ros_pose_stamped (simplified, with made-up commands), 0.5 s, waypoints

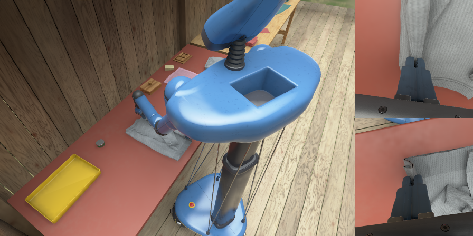R 289 48 856, 1 4 -100, -45 89 3, 4. L 617 215 857, 7 -8 -99, -46 88 -11, 3. Base. Camera -513 572 2055, 60 -34 -73, -52 -85 -3
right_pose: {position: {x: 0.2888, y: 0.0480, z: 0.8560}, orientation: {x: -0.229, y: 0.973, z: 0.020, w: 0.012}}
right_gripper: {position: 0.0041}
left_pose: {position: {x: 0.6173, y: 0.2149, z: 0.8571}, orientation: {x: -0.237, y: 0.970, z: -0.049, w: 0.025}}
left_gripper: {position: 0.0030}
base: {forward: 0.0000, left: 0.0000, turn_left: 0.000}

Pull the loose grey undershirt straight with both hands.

right_pose: {position: {x: 0.2780, y: 0.0712, z: 0.8387}, orientation: {x: -0.228, y: 0.972, z: 0.052, w: -0.007}}
right_gripper: {position: 0.0000}
left_pose: {position: {x: 0.6042, y: 0.2423, z: 0.8392}, orientation: {x: -0.228, y: 0.969, z: -0.092, w: 0.037}}
left_gripper: {position: 0.0056}
